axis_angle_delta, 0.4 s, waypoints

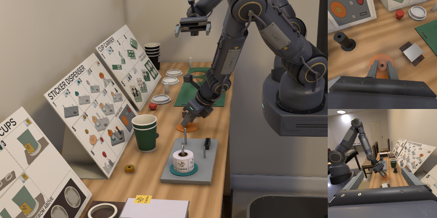R 450 -115 1074, -2 99 -15, 100 2 -3, 110. L 442 175 825, 52 -30 -80, -50 -87 0, 26. Base. Camera 237 1505 1444, 19 -90 -39, -98 -18 -7

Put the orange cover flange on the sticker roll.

right position: 0.0 0.0 0.0; rotation: -0.02 -1.00 -0.01 0.1
left position: 0.0 0.1 2.8; rotation: 0.89 -0.42 -0.20 0.1; gripper: 0.0
